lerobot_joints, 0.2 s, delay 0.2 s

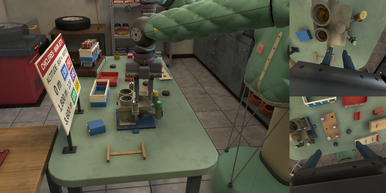R joints 106 25 -87 99 -74 97 -105, 727 32 238, 0 0 -100, 0 -100 0, 110. L joints -48 134 44 103 114 -73 -54, 776 326 136, 0 1 -100, -100 9 0, 31. Torso joints 508. Base. Camera 854 1016 496, -10 -88 -46, -99 11 1
{"right_j1.pos": 106.3, "right_j2.pos": 25.1, "right_j3.pos": -87.2, "right_j4.pos": 99.0, "right_j5.pos": -74.2, "right_j6.pos": 97.0, "right_j7.pos": -104.8, "right_grip.pos": 100, "left_j1.pos": -47.8, "left_j2.pos": 133.8, "left_j3.pos": 44.3, "left_j4.pos": 102.8, "left_j5.pos": 114.5, "left_j6.pos": -73.0, "left_j7.pos": -53.6, "left_grip.pos": 29, "t1.pos": 508.1, "forward.pos": 0.0, "left.pos": 0.0, "turn_left.pos": 0.0}

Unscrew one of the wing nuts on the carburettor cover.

{"right_j1.pos": 106.3, "right_j2.pos": 25.0, "right_j3.pos": -87.2, "right_j4.pos": 98.9, "right_j5.pos": -74.2, "right_j6.pos": 97.0, "right_j7.pos": -104.8, "right_grip.pos": 100, "left_j1.pos": -49.5, "left_j2.pos": 134.2, "left_j3.pos": 45.3, "left_j4.pos": 99.6, "left_j5.pos": 114.7, "left_j6.pos": -73.5, "left_j7.pos": -60.8, "left_grip.pos": 29, "t1.pos": 508.1, "forward.pos": 0.0, "left.pos": -0.1, "turn_left.pos": 0.0}
